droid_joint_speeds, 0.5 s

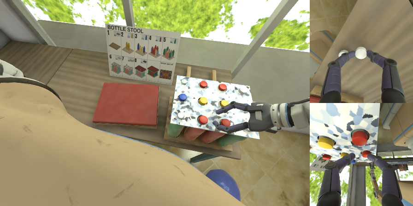R joints 100 37 -118 115 -29 11 -16, 334 -67 1055, -6 64 -77, -100 -9 0, 29, tips 0 -23 146, 0 23 147. L joints 45 87 -130 64 -4 23 -29, 54 709 832, 1 1 -100, 48 88 1, 24, tips 0 19 145, 0 -21 146. Torso joints 627. Base. Head 31 61. Camera 70 37 1478, 41 25 -88, 52 -86 0

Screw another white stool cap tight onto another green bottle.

[0.00, 0.00, 0.00, 0.00, 0.00, 0.00, 0.00, 0.77, 0.000, 0.000, 0.000, 0.000, 0.000, 0.000, 0.54, 0.35, 0.69, 0.85, -1.21, -0.66, 0.07, 0.93, 0.000, 0.000, 0.000, 0.000, 0.000, 0.000, 0.000, 0.000, 0.000, 0.000, 0.00, 0.00]
